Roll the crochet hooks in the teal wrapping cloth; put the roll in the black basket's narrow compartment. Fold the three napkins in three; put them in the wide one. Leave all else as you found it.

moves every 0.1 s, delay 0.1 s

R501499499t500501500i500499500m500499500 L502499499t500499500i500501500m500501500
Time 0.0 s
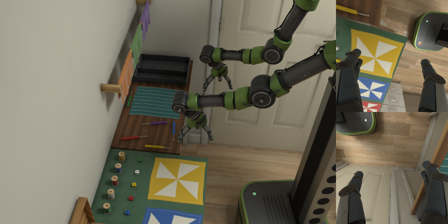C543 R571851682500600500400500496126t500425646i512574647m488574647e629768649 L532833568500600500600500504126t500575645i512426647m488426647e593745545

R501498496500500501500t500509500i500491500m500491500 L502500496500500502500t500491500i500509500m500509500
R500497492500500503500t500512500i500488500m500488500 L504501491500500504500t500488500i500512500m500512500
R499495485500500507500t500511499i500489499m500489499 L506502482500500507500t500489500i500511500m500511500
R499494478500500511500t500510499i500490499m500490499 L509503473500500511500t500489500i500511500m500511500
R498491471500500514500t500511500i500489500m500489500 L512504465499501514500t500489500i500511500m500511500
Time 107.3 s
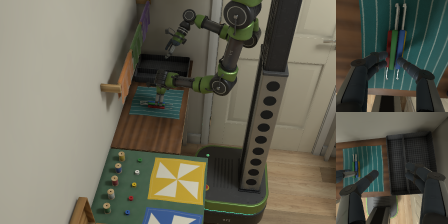C543 R502823727450587507514500599058t500461645i512537647m488537647e610782705 L489867671486599502514500599027t500523645i512479647m488479646e565784610

hold
hold
hold
R502502495500500499500t500504500i500496500m500496500 L500498499
R503505490500500498500t500512500i500488500m500488500 L500495498
R506509481500500497500t500512500i500488500m500488500 L500492496
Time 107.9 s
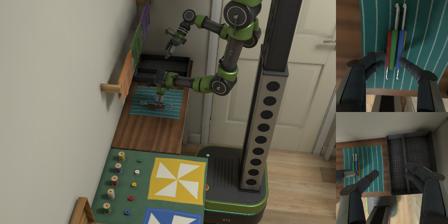C543 R502824726451587507514500599050t500466645i512533647m488533647e611782705 L489867670486599502514500599031t500525645i512477647m488476646e565784610

R507512474499500495500t500503500i500497500m500497500 L500490494
R509516467499500494500t500513497i500490498m500490498 L498490493
R510518463499500493500t500503499i500497499m500497499 L495492491
R511520460499500492500t500513496i500488497m500488497 L493494491
R511521459498500492500t500497502i500501501m500501501 L491495490500500501500
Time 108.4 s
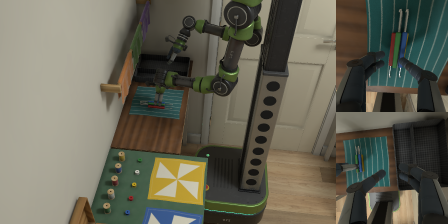C543 R505830713459591507514499599026t500479643i512522645m488522645e615781709 L488863668486599502514500599031t500525645i512477647m488476646e566784609

R511521459498500492500 L490496490
R512521458498500492500 L490497490
R512521458498499492500 L489498490
R511521458498499492500 L488499489500500501500
R510521459499500492500 L486500489
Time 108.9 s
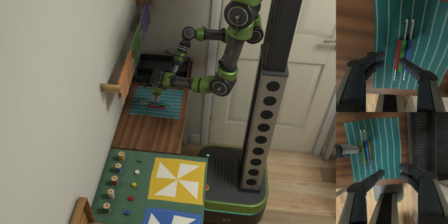C543 R509839696470595505514500599031t500475646i512524647m488524647e615782715 L483862664485599502514500599031t500525645i512477647m488476646e564784610

R510521459499500492500 L486501489
R508520458499500493500 L486501489
R505520458498500493500 L487501489500500501500
R501519457498500494500 L487501489
R498518457498500495500 L486501490
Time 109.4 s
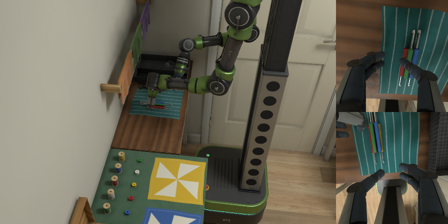C543 R512848679480598504514499599031t500475646i512524647m488524647e607783719 L477863659484599502514500599031t500525645i512477647m488476646e560784610

R496518456499499496500 L487502490
R495518456499499496500 L487502490
R494518456499500496500 L488504491
R494518457499500496500 L488504492500500499500
R495521459499500496500 L489506493
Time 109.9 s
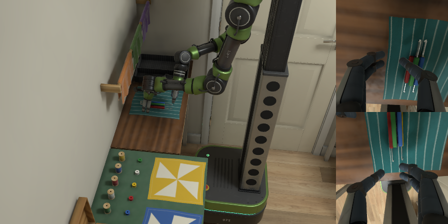C543 R509856661486599503514499599031t500475646i512524647m488524647e594785716 L471865656484599502514500599031t500525645i512477647m488476646e556783611

R496523463499500497500 L490506493500500498500
R497525470 L492508495499500498500
R498526478499500499500 L495509497499499497500
R499523486 L497508499499499497500
R500518492 L499506500500500497500
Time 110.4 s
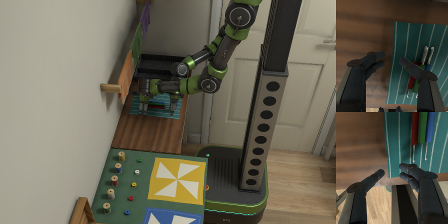C543 R507866649490599502514499599031t500475646i512524647m488524647e585785711 L468868654488599502514500599031t500525645i512477647m488476646e550781612

R501510496
R501505499 L500501501
hold
hold
hold
hold
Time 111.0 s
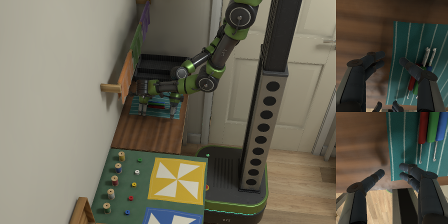C543 R507869648490599502514500599031t500475646i512524647m488524647e584785710 L468869654490599502514500599031t500525645i512477647m488476646e548781613

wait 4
R501503500 L501502501
R501506500 L502506502
R501508500 L502508503
R500508500 L501508503
L500505502
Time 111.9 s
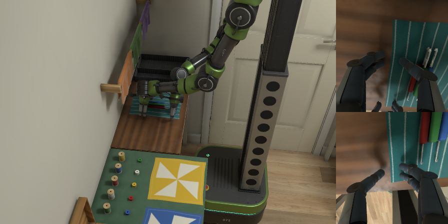C543 R507871648490599502514500599031t500475646i512524647m488524647e583784709 L468871655490599502514500599031t500525645i512477647m488476646e547780613

hold
hold
R502500500
hold
hold
R501500500 L501500500
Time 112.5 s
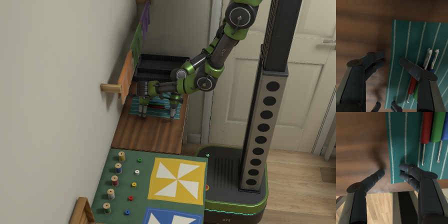C543 R507872648490599502514500599031t500475646i512524647m488524647e583784709 L468872655490599502514500599031t500525645i512477647m488476646e546780613

R500501500 L501501500
R500502500 L501502500
R500502500 L501502500
R501503501 L501502500
hold
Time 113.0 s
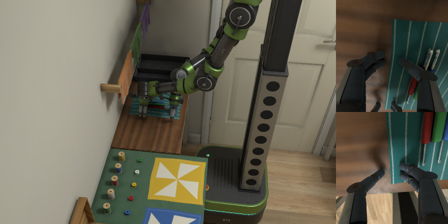C543 R507873648490599502514500599031t500475646i512524647m488524646e582784709 L468873655490599502514500599031t500525645i512477647m488476646e546780613

R501502501
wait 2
Rt500506500i500495500m500496501 Lt500495500i500506500m500504501
R501502502 L501501502
R501502503t500506500i500495500 L501501503t500495500i500506500
R501502504t500506500i500495500m500495500 L501502504t500495500i500506499m500505500
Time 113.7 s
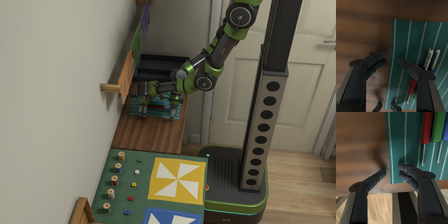C543 R507873649490599502514499599023t500480646i512519647m488521647e582784709 L468873655490599501514500599024t500520645i512482647m488477647e545780614

R501501504t500506500i500495500m500495500 L502502504t500495500i500506500m500505500
R502501504t500506500i500495500m500495500 L502501504t500495500i500506500m500505500
R502501504t500506500i500495500m500496501 L502501504t500495500i500505500m500505500
R502501504t500506500i500495500m500496501 L502501504t500495500i500506500m500505500
R502502504t500506500i500494500m500496501 L502501504t500495500i500506500m500505500
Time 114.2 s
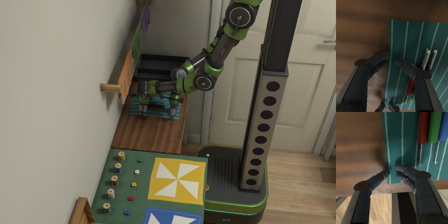C543 R507873650490599502514500599007t500489646i512512647m488515646e583785710 L468873657490599501514500599010t500513645i512490647m488482646e545780614

R502502504t500506500i500494500m500495500 L502501504t500495500i500506500m500505500
Rt500506500i500494500m500495500 L502501504t500495500i500506499m500505500
Rt500506499i500494499m500495500 Lt500495500i500506499m500504500
R502501501i500494499m500496500 Lt500495500i500505500m500504500
Ri500494499m500496500 L502502501t500495500m500504500
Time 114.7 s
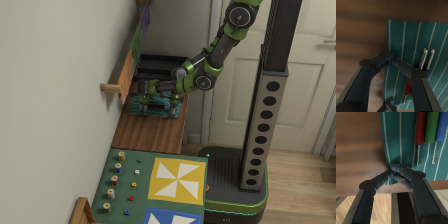C543 R508873651489599502514500599000t500496646i512505647m488509646e584785710 L468873658490599502514500599000t500506646i512497647m488488646e545780615

Rm500496500 Lt500495500m500504501
R501502500i500495499m500495500 Lm500504501
R501502500m500495500 L501502499m500505500
Rt500503499m500495500 Lm500506500
Rm500494500 Lm500506500
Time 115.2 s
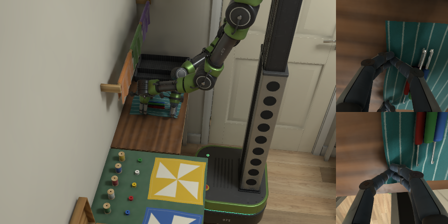C543 R508872651489599502514500599000t500495646i512504648m488506647e584785710 L468872658489599502514500599000t500504647i512496648m488493647e545780615

Rt500505498i500495498m500497499 Lm500506500
Rt500511495i500490496m500493497 Lt500494497i500506497m500503498
Rt500517491i500486493m500488494 Lt500488494i500510495m500507496
Rt500518490i500485493m500487494 Lt500483491i500514493m500511494
Lt500482490i500516492m500513494
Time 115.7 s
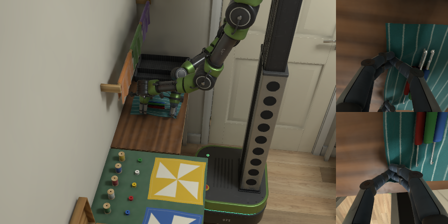C543 R508873651490599502514500599000t500498645i512502647m488503646e584785710 L468873658490599502514500599000t500502646i512497648m488496646e545780615

Ri500486493
hold
R502500500 L502500500
R502497501 L502497500
R502494501 L502494501
R501491502 L502491502
R501490502 L502489503
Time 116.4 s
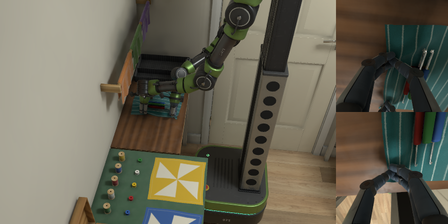C543 R508872651490599502514500599000t500498645i512502647m488503646e585785711 L468872658490599502514500599000t500501645i512498647m488497646e546780614

R501490503 L502489502
R501491502 L501490502
R501494501
Rt500497500i500502499m500502500
Lt500502500i500499499m500499501
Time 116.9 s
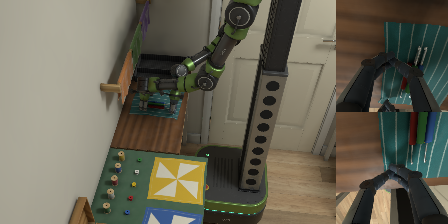C543 R508868652489599502514500599000t500498645i512502647m488503646e586785712 L468868659490599502514500599000t500502645i512498647m488497646e548781614

R501499500t500498500 Lt500504500i500498499
Rt500502499i500498499m500498500 Li500498499m500499500
Ri500498499
Lt500499499i500501499m500501499
Rt500501500i500499500 Lt500497499i500502499m500502499
Rm500499500
hold
Rt500501500i500499500m500500499
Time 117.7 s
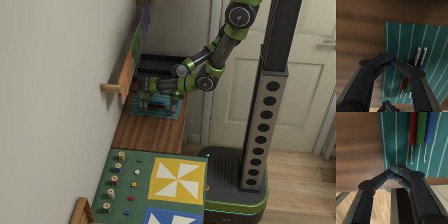C543 R508868652490599502514500599000t500495645i512504647m488504646e586785712 L468868659490599502514500599000t500504645i512496646m488496646e548781614

Rt500500499
Ri500500499
Rt500501499i500499499m500499500
Rt500503499i500498499m500498500
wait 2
Rt500501500i500499500
hold
Rm500499500
hold
Rt500501500
Rm500500499
Rt500498500i500502500m500502500 L500499501t500501500i500499500m500499500
R502500501500500499500t500489500i500511500m500511500 L500499502500500499500t500511501i500490501m500490501
R504500503500500497500t500481500i500519500m500517500 L499500504500500498500t500520501i500483501m500482501
R505500505500500496500t500481500i500520500m500519500 L499500505500500496500t500520500i500480500m500480500
R505500505500500496500 L499500505500499496500m500486500
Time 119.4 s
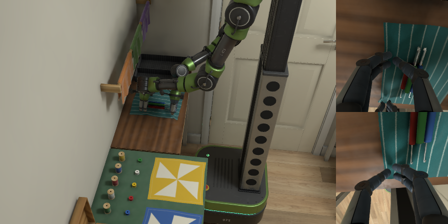C543 R509868653491600502514500599016t500482646i512516647m488516647e586785712 L468868660491600502514499599016t500518646i512485647m488484647e546780615

R504500504500500497500 L499500505
R504500503 L500499503500500498500
Rt500499500 L500499502t500501500
hold
hold
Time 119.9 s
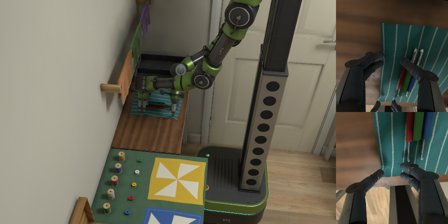C543 R510869654495600502514499599035t500473646i512526647m488526647e586785712 L468868661495600502514499599036t500527645i512474646m488474647e543779616

hold
R501502500 L501502500
R501504500 L501504501
R501506501 L501506501
R501507501 L500506502
R501507501 L500507502
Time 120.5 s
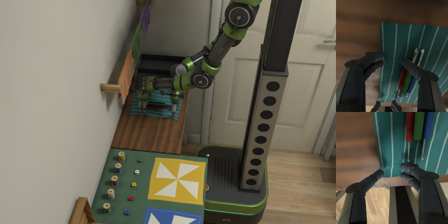C543 R510870654495600502514499599036t500473646i512526647m488526647e586785712 L468870661495600502514499599036t500527645i512474646m488474647e542778616

R501507501 L500506502
L501505501
hold
R500500500
hold
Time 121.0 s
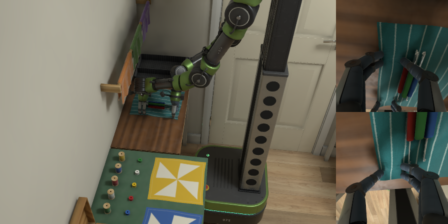C543 R510872655495600502514499599036t500473646i512526647m488526647e585785711 L467872662495600502514499599036t500527645i512474646m488474647e541778617

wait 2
R501500500
R501501500 L501500500
R501502500 L501502500
R501503500 L501503500
R501504500 L501504500
R501504500
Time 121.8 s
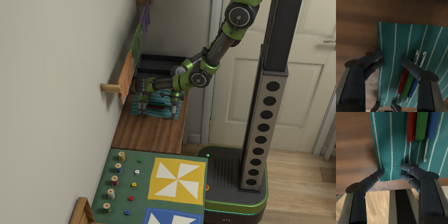C543 R510873655495600502514499599035t500473646i512526647m488526647e585785711 L467873662495600502514499599036t500527645i512474646m488474646e540777617

L501503500
R501504501t500499500
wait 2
Rt500504501i500495500m500496501 L501502500501500500500t500495500i500505500m500503501
R501503502 L501502501
Rt500504500i500495500m500496500 Lt500495500m500503501
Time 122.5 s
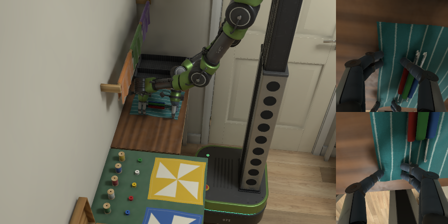C543 R510873654495600501514499599032t500475645i512524647m488525646e584785711 L467873662495600501514499599032t500525645i512476646m488475646e539777617

R502503503t500505500i500495500m500495500 L502502502t500495500i500505500m500503501
R503503504t500505500i500495500m500495500 L502502502t500495500i500505500m500503501
Rt500505500i500495500 L502502502t500495500i500505500m500503501
R503502504t500505500i500495500m500496500 L502502502t500495500i500505500m500503501
R503503503t500504500i500495500m500496500 L502502502t500495500i500505500m500503501
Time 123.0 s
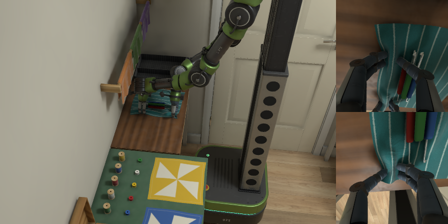C543 R510873655495600501514499599018t500482645i512517647m488518646e585785711 L467873663495600502514499599019t500518645i512483647m488480646e539777618

R502503503t500504501i500494500m500496501 L502502502t500495500i500505500m500503501
R502503503t500504501i500494500m500497501 L502503502t500495500i500505500m500504501
R502503504t500504501i500494500m500496501 L502503502t500495500i500505500m500504501
R502503504t500505500i500494500m500495500 L502502502t500495500i500505500m500504501
R502503504t500505500i500494500m500495500 L502503502t500495500i500505500m500504501
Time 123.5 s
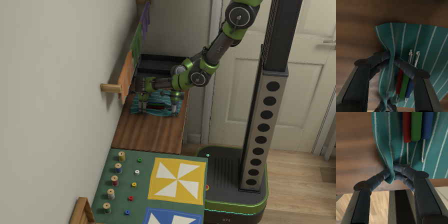C543 R510873656494600501514500599005t500489646i512509647m488512647e585785712 L467873664495600502514499599005t500511646i512490647m488487646e539777618

R502503503t500505500i500494500m500495500 Lt500495500i500505500m500504501
R502503503t500505500i500494499m500496500 L502503501t500495500i500505500m500504501
R502503503t500505500m500496500 L502503501t500495500i500506500m500504501
R503503503t500500499i500495499m500495500 L502503501t500494499i500507499m500505500
Ri500497499m500495500 L502503501t500497499i500504499m500502500
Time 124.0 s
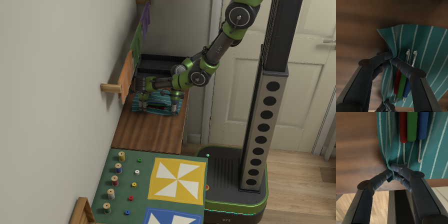C543 R510873657494600501514500599000t500493646i512506648m488507647e586785712 L468873664495600502514499599000t500506647i512494648m488492647e539777618

Rt500500499m500494499 Lt500493497i500507497m500505498
Rt500503499i500496498m500499499 Lt500490495i500510496m500508497
R502503501t500507497i500494497m500497498 L502502500t500489495
Rt500510496i500491496m500495497
hold
Rm500495498 L501503500
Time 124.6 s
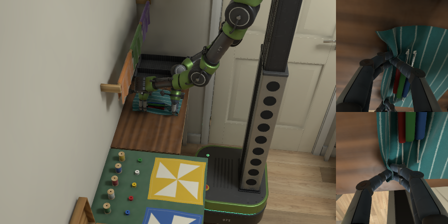C543 R510873658494600501514499599000t500492645i512504647m488504646e586785712 L468873665495600502514499599000t500505646i512494648m488492647e540777618

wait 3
R502503501
hold
hold
R502502501t500512495i500489495m500492497 L502501500t500486493i500513494m500510496
R502500502t500514494i500488494m500491496 L502500500t500485492i500514493m500511495
R502498503 L502497501
R503495503 L501494501
R503492503 L501491502
